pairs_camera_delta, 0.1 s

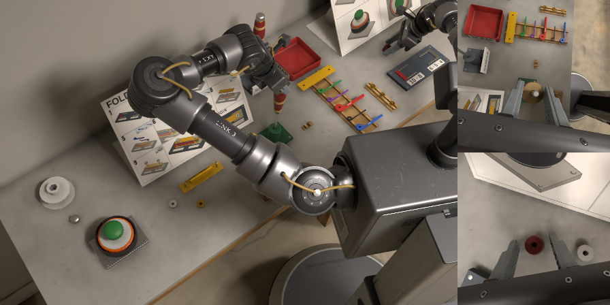R 571 -378 1789, -47 30 83, 33 -81 48, 49. L 145 -185 1374, 43 22 88, 52 74 -44, 32. Camera 1359, 0 -51 -86

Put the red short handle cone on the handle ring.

R: position x=-1 y=+0 z=+1 | L: position x=+0 y=+0 z=+1 rotation rx=-0.2 ry=+0.0 rz=+0.0 grip=-32
